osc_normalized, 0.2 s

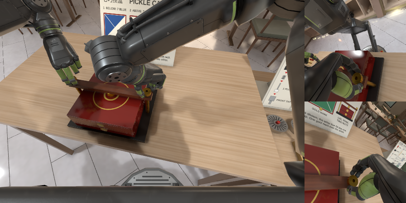R 384 19 156, 1 -1 -100, 77 -64 1, 26, tips 15 24 125, 24 64 125, 6 66 125, -10 43 56, -22 42 51. L 439 295 155, -2 0 -100, 86 51 -1, 24, tips 15 -26 124, 25 -65 126, 7 -66 126, -10 -43 56, -22 -42 51. Base. Head 0 55. Camera 95 3 505, 57 0 -82, 0 -100 0

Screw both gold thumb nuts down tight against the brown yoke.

[0.003, 0.001, 0.000, 0.005, 0.001, 0.263, 0.26, 0.004, -0.026, 0.000, 0.000, 0.034, 0.000, -0.002, 0.026, 0.000, 0.001, -0.011, 0.020, -0.001, -0.004, 0.007, 0.000, -0.002, -0.002, -0.001, 0.004, 0.260, 0.25, -0.001, 0.028, -0.002, 0.000, -0.042, -0.002, -0.002, -0.030, -0.001, 0.001, 0.012, 0.020, -0.003, 0.006, 0.016, 0.000, 0.000, 0.000, 0.000, 0.000]
